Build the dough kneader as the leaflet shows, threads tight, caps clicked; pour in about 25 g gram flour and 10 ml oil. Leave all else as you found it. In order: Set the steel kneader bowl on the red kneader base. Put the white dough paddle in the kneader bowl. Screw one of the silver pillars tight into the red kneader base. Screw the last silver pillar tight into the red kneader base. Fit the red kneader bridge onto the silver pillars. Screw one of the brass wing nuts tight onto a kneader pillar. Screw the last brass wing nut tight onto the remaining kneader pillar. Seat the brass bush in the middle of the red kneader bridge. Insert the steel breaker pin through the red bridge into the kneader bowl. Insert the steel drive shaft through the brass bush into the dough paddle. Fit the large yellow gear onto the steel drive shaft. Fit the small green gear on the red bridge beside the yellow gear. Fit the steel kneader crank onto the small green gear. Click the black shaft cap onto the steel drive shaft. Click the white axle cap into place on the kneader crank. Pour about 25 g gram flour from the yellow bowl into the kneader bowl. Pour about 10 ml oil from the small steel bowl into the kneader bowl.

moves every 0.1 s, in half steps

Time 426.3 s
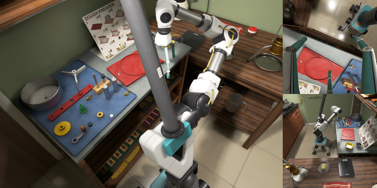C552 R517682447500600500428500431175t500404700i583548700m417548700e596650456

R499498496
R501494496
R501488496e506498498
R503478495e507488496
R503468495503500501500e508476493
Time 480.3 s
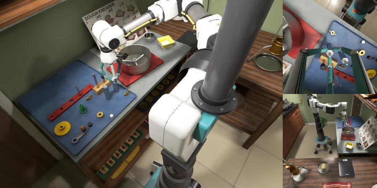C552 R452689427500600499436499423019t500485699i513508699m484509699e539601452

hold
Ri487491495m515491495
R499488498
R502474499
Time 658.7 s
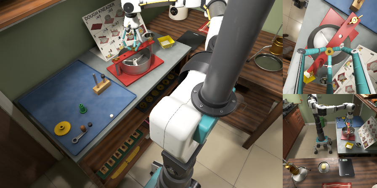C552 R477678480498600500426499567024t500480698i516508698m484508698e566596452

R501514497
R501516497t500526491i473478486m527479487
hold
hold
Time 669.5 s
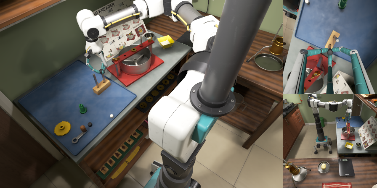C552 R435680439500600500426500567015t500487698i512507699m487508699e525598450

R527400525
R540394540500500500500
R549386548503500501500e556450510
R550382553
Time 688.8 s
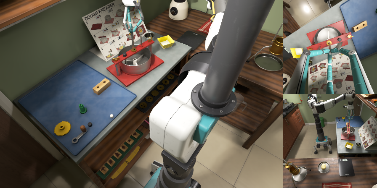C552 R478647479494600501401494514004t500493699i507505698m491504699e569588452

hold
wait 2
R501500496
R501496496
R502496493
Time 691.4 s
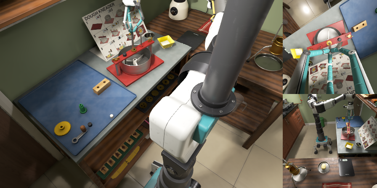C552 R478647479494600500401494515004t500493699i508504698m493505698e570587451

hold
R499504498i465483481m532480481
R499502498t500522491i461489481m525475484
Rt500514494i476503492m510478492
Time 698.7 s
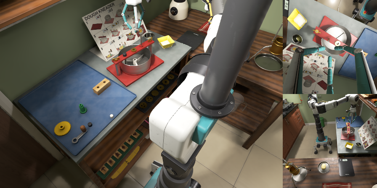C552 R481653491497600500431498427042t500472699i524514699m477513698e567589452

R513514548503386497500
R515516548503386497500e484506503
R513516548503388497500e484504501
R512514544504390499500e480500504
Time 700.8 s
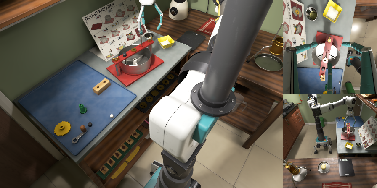C552 R501655493500600501539501408105t500441700i551529699m449529699e580592449

R603496409
R603498409
R602500411
R599500414
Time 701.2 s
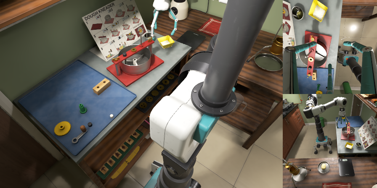C552 R518655479499600501539501408109t500439700i553531699m447531699e599594441

R590500419
R572500435
R550498453
R528500475
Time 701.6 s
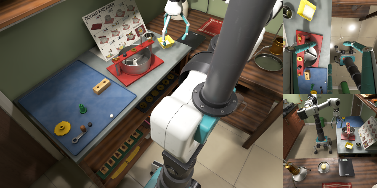C552 R530655469499600501539501408109t500439700i553531699m447531699e613596432

hold
hold
hold
R499498496
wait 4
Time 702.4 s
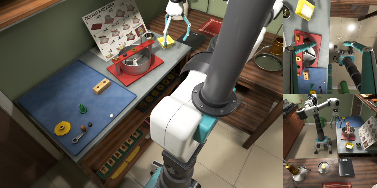C552 R531656468500600500539500408109t500439700i553531699m447531699e614596431

B495499500
B486497500
B474494500
B464491501
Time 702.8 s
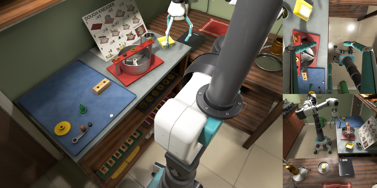C552 R535656466500600500539500408109t500439700i553531699m447531699e619596428

B455489501
B447487501
B440486500
B435485500
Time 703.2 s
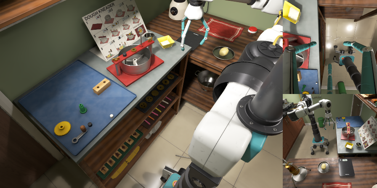C552 R554656457500600500539500408109t500439700i553531699m447531699e638596419

B432485500
B430484501
B430484501
B432484500
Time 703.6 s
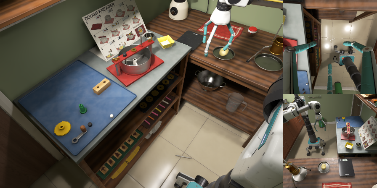C552 R577656445500600500540500408109t500439700i553531699m447531699e664596407

B436485500
B441486500
B448488500
B457490500
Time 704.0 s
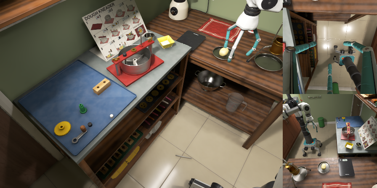C552 R601656434500600500540500408109t500439700i553531699m447531699e687596396

B467492501
B477495500
B487497500
hold
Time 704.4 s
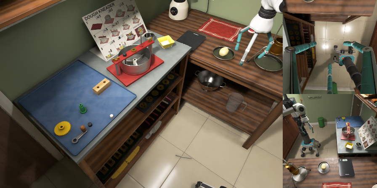C552 R613656428500600500540501408109t500439700i553531699m447531699e696596391

hold
hold
hold
hold
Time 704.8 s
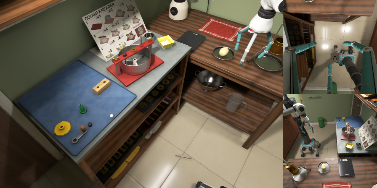C552 R613656428500600500540500408109t500439700i553531699m447531699e696596391

R492508496500510500500t500503500i497498500m503498500
R480524496500526500500t500508500i492496500m508495500
R458550494500550500500t500512500i489494500m511494500
R439572494500572500500t500512500i489494500m511494500
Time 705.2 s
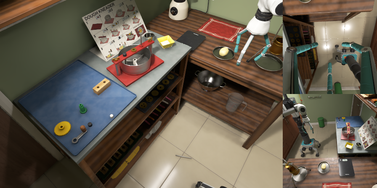C552 R610659428500600500528500404092t500448700i545527699m455526699e694596393

R425590494500590500500t500512500i490494500m511494500
R418598492501600502500t500512500i490494500m510494500
R415602491503604501500t500512500i490494500m510494500
R415604491503606501500t500512500i490494500m510494500
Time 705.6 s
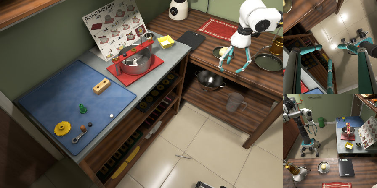C552 R599673427500600500482500402064t500462700i534520699m467519699e685597400

R415604491501606502500t500504499i495497499m505497499
R415604491501606502500t500513497i484491496m516491496e420524538
R417604490501604502500t500502500i498498500m502499500
R423604489503604501500t500508498i491495498m509495498
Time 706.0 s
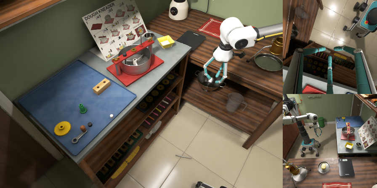C552 R583693426500600500424500435032t500476698i519511697m481511697e670601406

R431606488503606501500t500495501i505503502m494503502
R439608486501606502500
R449610485501606502500t500495502
R459612482501606502500m498501501
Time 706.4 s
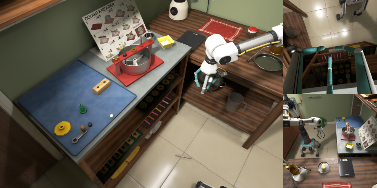C552 R572712425501600500401501489043t500471699i524514699m476514699e657609410

R470614478501606502500e450554501
R478616478501606502500e455554497
R484618476503604501500e460556494
R490620474503604501500e463562491
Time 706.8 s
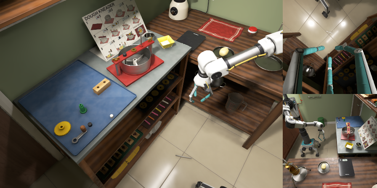C552 R567731422500600500412500548044t500471700i524514699m475514700e649618410

R492620473503604501500e466568486
R493620473501606502500e467570481
R493618473501606502500e466574477
R493620473501606502500e466578473
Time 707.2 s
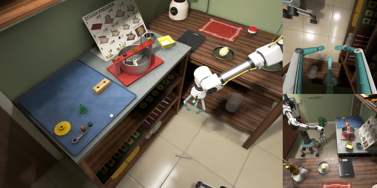C552 R566752417500600500455500589044t500471700i524514699m475514700e642629407

R494618475501604502500e465580469
R492612475503598501500
R494590481503580501500
R497564484503558501500
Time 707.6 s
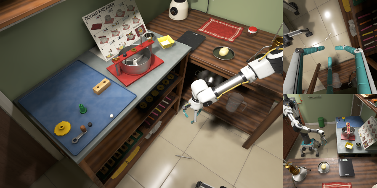C552 R565771414501600500510500600044t500471700i524514699m475514700e636642402

R500534492501534502500
hold
hold
hold
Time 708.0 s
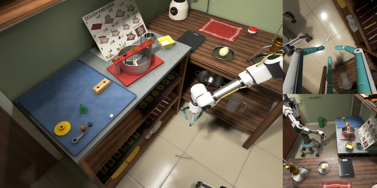C552 R565776413500600500524500597044t500471700i524514699m475514700e636646400

hold
R499498498
R499504498e503514497
R499512498e506528492
R501522497e512544490
R501530497e512552490
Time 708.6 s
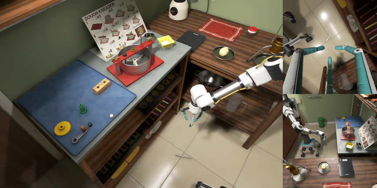C552 R564778413500600500524500597044t500471700i524514699m475514700e637649399

R501540497e512562490
R501548497e509570489
R501558497e507574487
R501560497e505574488
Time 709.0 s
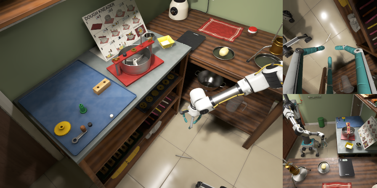C552 R565786413500600500524500597044t500471700i524514699m475514700e638660397

R501560496e503572491
R501552497e505568494
R501550497e505566496
R501550497e505564496
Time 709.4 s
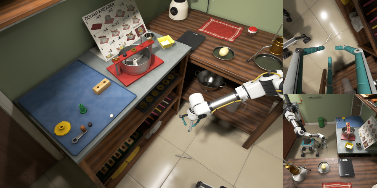C552 R565795412500600500524500597044t500471700i524514699m475514700e639671396

R501548497e504562499
R501552497e503562497
R501550497e502560499
R501550496499500498500e502560499
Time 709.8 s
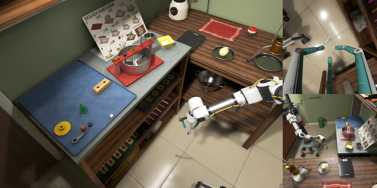C552 R565805412500600500524500597044t500471700i524514699m475514700e640681396

R501546496e503560501
R501546497e504562501
R501552497e504562501
R502552499e504564501
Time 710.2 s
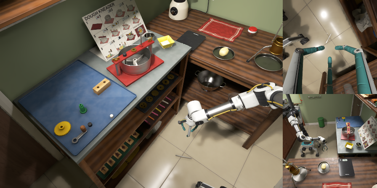C552 R565813412501600500524500597044t500471700i524514699m475514700e641692396

R503552497e505562503
R501550497e505562503
R501552497e504562501
R499550498e503560503
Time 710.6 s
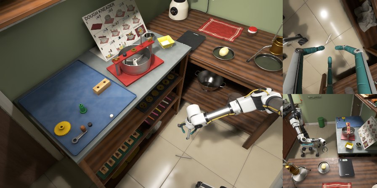C552 R565823412501600500524500597044t500471700i524514699m475514700e642702396

R501552497e503562503
R501550497e504562505
R503554497e503564503
R501550497e503562503
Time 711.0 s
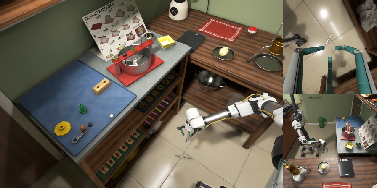C552 R566832412501600499524500597044t500471700i524514699m475514700e643712397

R501552497e503562501
R500548500e503560503
R499550498e503562503
R500550500e503564503
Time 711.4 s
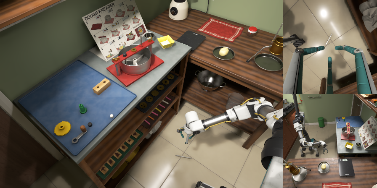C552 R566840412501600499524500597044t500471700i524514699m475514700e644722397

R502550499e503564503
R502550499e503564503
R500550500e503562503
R499550498e501564502
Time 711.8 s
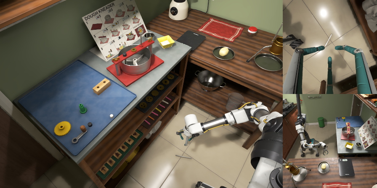C552 R566848412501600500524500597044t500471700i524514699m475514700e645732398

R499550498e500564500
R498548501e502564499
R498546501e502564499
R498540501e504562501
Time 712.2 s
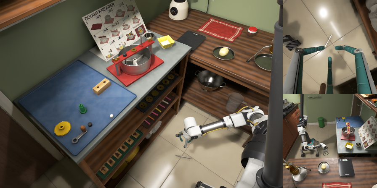C552 R566858412501600499524500597044t500471700i524514699m475514700e645743398

R496532501e506556500
R496524501503500501500e505548496
R496514501e503538491
R496506501e502526487
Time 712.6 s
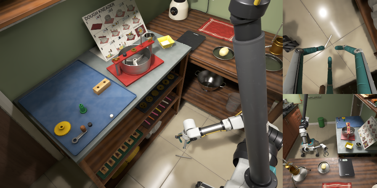C552 R565863412500600500524500597044t500471700i524514699m475514700e647751397

R496500501e499514490
Re498508492
R504500499500500500500
hold
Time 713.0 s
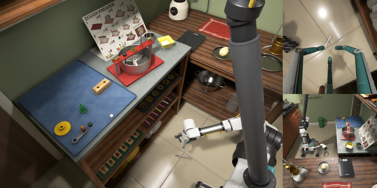C552 R564863413500600500524500597044t500471700i524514699m475514700e647753396

hold
hold
R501504497e498516486
R503518495499500498500e501552458
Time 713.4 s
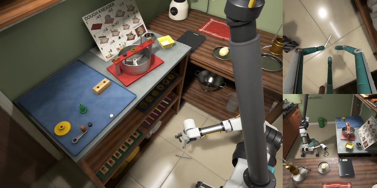C552 R565863413500600500524500597044t500471700i524514699m475514700e647753396

R506536492e501590429
R504546492e497612411
R500538500e491608404
R495518506503500501500e481588407
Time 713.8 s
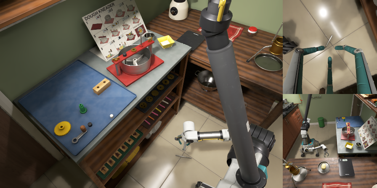C552 R565871412500600499524501597044t500471700i524514699m475514700e647768383

R497502505e482556430
R499496503
hold
hold
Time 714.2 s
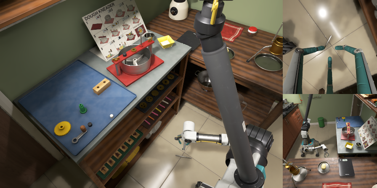C552 R564871413500600500524500597044t500471700i524514699m475514700e645775374

hold
hold
R497510499
R495526497
R491552497500498500500
